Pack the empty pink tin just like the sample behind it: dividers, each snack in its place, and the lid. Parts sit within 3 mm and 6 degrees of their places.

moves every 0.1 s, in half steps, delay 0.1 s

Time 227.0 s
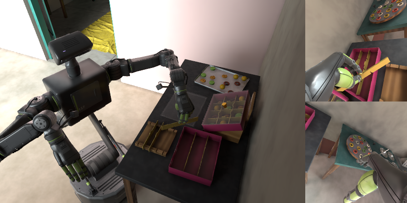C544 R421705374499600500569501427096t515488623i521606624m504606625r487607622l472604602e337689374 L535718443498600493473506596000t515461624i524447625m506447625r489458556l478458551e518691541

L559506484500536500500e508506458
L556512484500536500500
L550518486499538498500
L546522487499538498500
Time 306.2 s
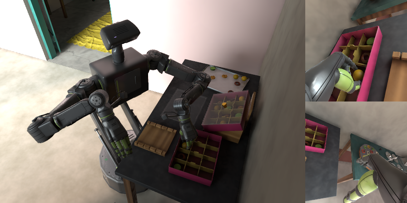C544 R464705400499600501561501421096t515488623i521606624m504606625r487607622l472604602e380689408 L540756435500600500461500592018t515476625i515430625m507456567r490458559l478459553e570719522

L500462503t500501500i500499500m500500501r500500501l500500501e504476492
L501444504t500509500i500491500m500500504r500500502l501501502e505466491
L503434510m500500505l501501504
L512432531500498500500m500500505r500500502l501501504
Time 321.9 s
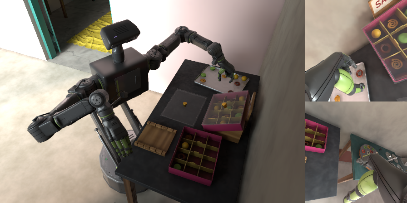C544 R464705400499600500561501421096t515488623i521606624m504606625r487607622l472604602e380689408 L614731542499600500404499527030t515484625i515422625m507457574r490460566l479461560e546687610

L563524580500476497500
L564526582500476497500
L563526580500476500500
L563528578500478500500
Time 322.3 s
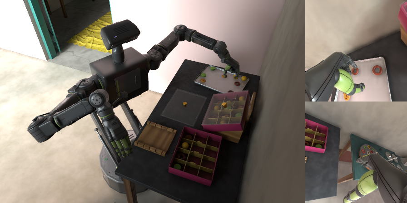C544 R464705400499600500561501421096t515488623i521606624m504606625r487607622l472604602e380689408 L626736558500600500401500511030t515484625i515422625m507457574r490460566l479461560e545686611

L562528576502478499500
L558528574502478499500
L549526563500482497500
L537524547500486497500
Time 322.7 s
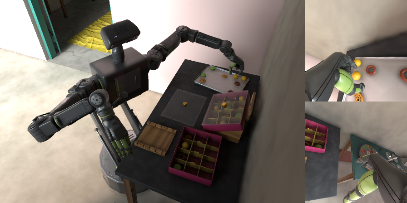C544 R464705400499600500561501421096t515488623i521606624m504606625r487607622l472604602e380689408 L640743575499600500400499494030t515484625i515422625m507457574r490460566l479461560e548688608

L520522525502492499500
L507520509502496499500
L501510502
hold
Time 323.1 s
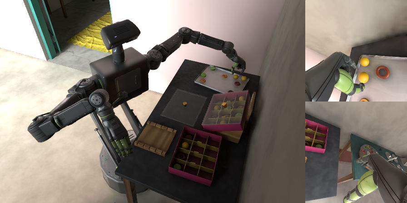C544 R464705400499600500561501421096t515488623i521606624m504606625r487607622l472604602e380689408 L646749583500600500401500487030t515484625i515422625m507457574r490460566l479461560e551689606

hold
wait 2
L499498496
L498498494
hold
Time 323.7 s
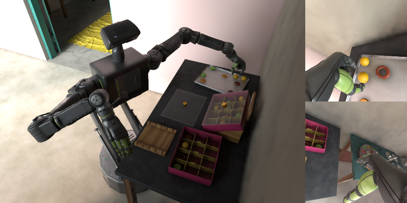C544 R464705400499600500561501421096t515488623i521606624m504606625r487607622l472604602e380689408 L646749583500600500401500487030t515484625i515422625m507457574r490460566l479461560e551689606

hold
hold
L496506501
L495516504e501508502
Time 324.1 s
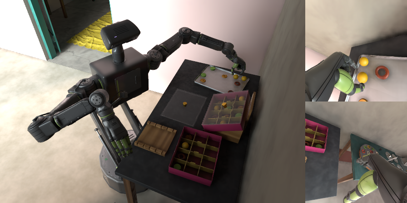C544 R464705400499600500561501421096t515488623i521606624m504606625r487607622l472604602e380689408 L645750582500600500401500487030t515484625i515422625m507457574r490460566l479461560e551689606

L497522502
L497522500t500495500i500505501
L497518500t500495499i500503500l500500499
L499510498t500496500i500503500l500501500
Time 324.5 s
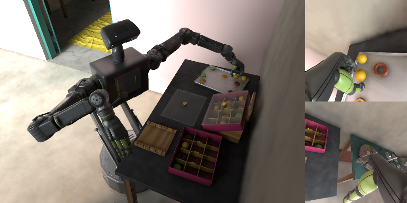C544 R464705400499600500561501421096t515488623i521606624m504606625r487607622l472604602e380689408 L645755583500600500401500487025t515481625i515425626m507457574r490460566l479461560e551690606

L499504498t500496499i500504499l500500499
Lt500501500i499500500l500500501
Lt500496500i500504500r500500499l500500499
Lr499500500l500500501
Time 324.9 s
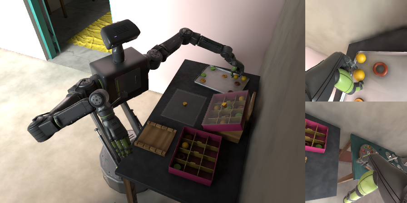C544 R464705400499600500561501421096t515488623i521606624m504606625r487607622l472604602e380689408 L645756583500600500401500487022t515479624i515427625m507457574r490460566l479461559e551690606

Lt500496500i500504500
Lt500496500i500504500r500500501
Lt500498500i500502500
Lt500496499i501504499m500500498r500499498l501500498
Lm500500497r500500497
Lt500494499i501506499m500500497r500500497l501500497
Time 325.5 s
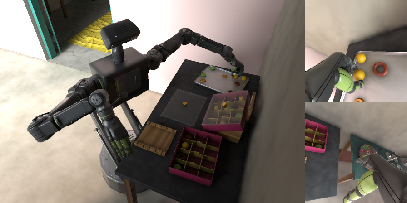C544 R464705400499600500561501421096t515488623i521606624m504606625r487607622l472604602e380689408 L645756583500600500401500487017t515475624i515430625m507456573r490460565l479461559e551690606

Lm500500497r500500497l500500497
Lm500500497r500500497
L499494498m500500497l500499498
L499482498r500499498l500499498
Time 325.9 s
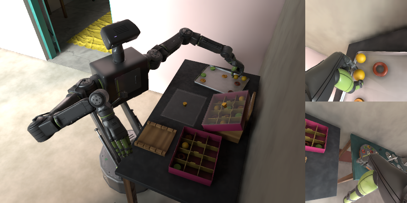C544 R464705400499600500561501421096t515488623i521606624m504606625r487607622l472604602e380689408 L645756583500600500401500487016t515475624i515431625m507456569r490460561l479461556e551690606

L496468498t501494499
L485462484500504500500m500499499
L471464467500508500500
L455462446500510500500
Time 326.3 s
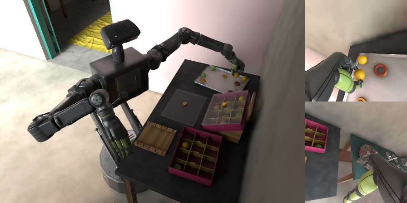C544 R464705400499600500561501421096t515488623i521606624m504606625r487607622l472604602e380689408 L644751581500600500401500488016t515475624i515431625m507456567r490459560l478460554e550689607

L444458432500514500500
L440458423500516500500i500506499r500499499
L437460420501516502500
L436462418500518503500
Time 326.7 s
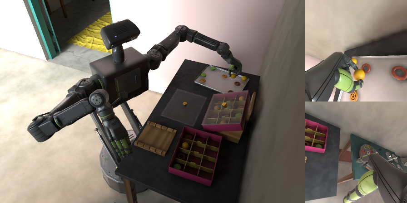C544 R464705400499600500561501421096t515488623i521606624m504606625r487607622l472604602e380689408 L631741565501600500400501500017t515475624i515431625m507455567r490459559l478460554e545686610

L437462420498518501500e498504501
L436462418498518501500e505506496
L435462416500518500500e511510494
L435464416500518500500
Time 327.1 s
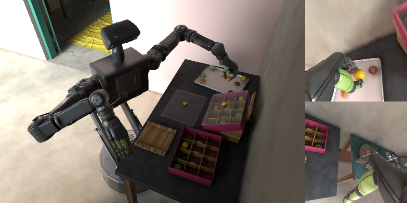C544 R464705400499600500561501421096t515488623i521606624m504606625r487607622l472604602e380689408 L618733547500600500401500513017t515475624i515431625m507455567r490458559l478460554e546687610

L436466415498518501500
L436468415500518503500
L438468414501518502500
L437470412500518500500
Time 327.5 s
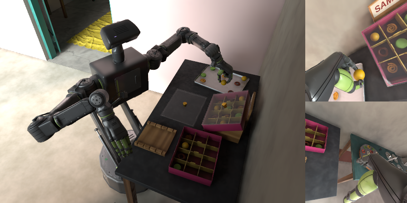C544 R464705400499600500561501421096t515488623i521606624m504606625r487607622l472604602e380689408 L604726528500600500404500527016t515475624i515431625m507455567r490458559l478460554e553690604

L438474411500518500500
L441476412500518500500
L440480410498518501500
L443488408498518501500
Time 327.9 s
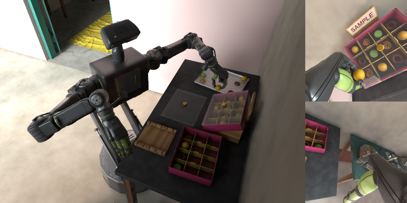C544 R464705400499600500561501421096t515488623i521606624m504606625r487607622l472604602e380689408 L591721508501600500408501540016t515475624i515431625m507455567r490458559l478460554e565695589

L446494405500518500500
L450504404500518500500
L454512402501520502500
L458516404500520500500e522518402
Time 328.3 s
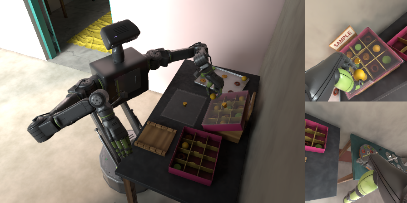C544 R464705400499600500561501421096t515488623i521606624m504606625r487607622l472604602e380689408 L581721490500600500414500550016t515475624i515431625m507455567r490458559l478460554e573700572

L458514404499518498500e515512405
L458514404500518500500
L458514404500518500500
L456516405499518498500
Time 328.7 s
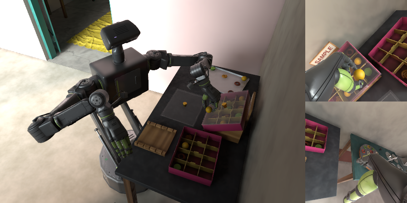C544 R464705400499600500561501421096t515488623i521606624m504606625r487607622l472604602e380689408 L571725465500600501423499564016t515475624i515431625m507455567r490458559l478460554e577705544

L456516405497518500500
L458516404497518500500
L458516404499518498500e477504412
L458516404500516500500e473500417
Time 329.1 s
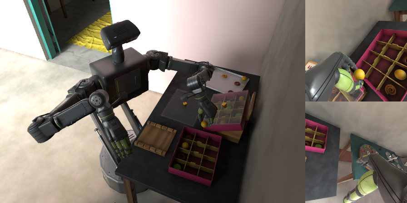C544 R464705400499600500561501421096t515488623i521606624m504606625r487607622l472604602e380689408 L563729445500600500431500573016t515475624i515431625m507455567r490458559l478460554e575707529

L458516404498518501500e468502421
L458516404497518500500e465504426
L460518407497518500500
L459518405497518500500
